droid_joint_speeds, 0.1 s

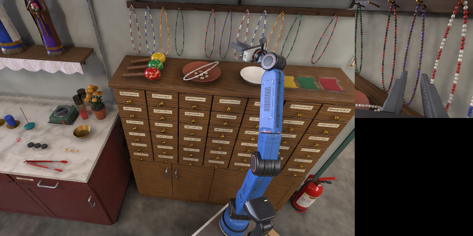R joints 42 -6 49 37 58 -25, 748 -307 1542, 98 -19 -6, -19 -98 0, 27. Camera 54 654 2055, 57 -45 -69, -62 -79 0

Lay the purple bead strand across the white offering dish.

[0.06, 0.00, 0.04, 0.12, -0.01, -0.14, 0.79]
